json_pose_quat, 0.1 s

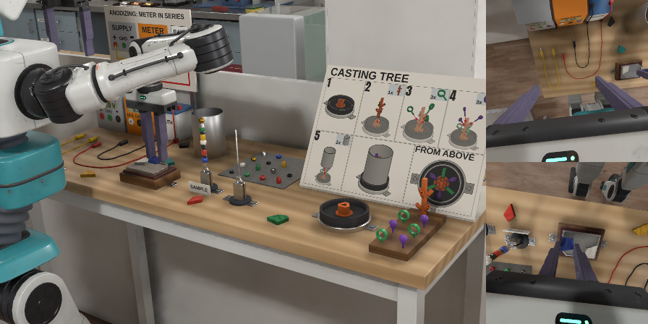R 343 -199 75, 0 0 -100, 2 100 0, 29. L 415 148 299, 0 0 -100, 0 -100 0, 128. Base. Camera -844 -1363 658, 75 56 -35, 58 -81 -6
{"right": {"position": [0.343, -0.199, 0.075], "rotation": [0.001, -0.009, -1.000, 0.001], "gripper": 0.029}, "left": {"position": [0.415, 0.148, 0.299], "rotation": [0.000, -1.000, 0.000, 0.000], "gripper": 0.128}, "base": [0.000, 0.000, 0.000]}

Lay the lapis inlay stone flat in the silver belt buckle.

{"right": {"position": [0.338, -0.193, 0.068], "rotation": [0.003, -0.004, -1.000, 0.000], "gripper": 0.000}}
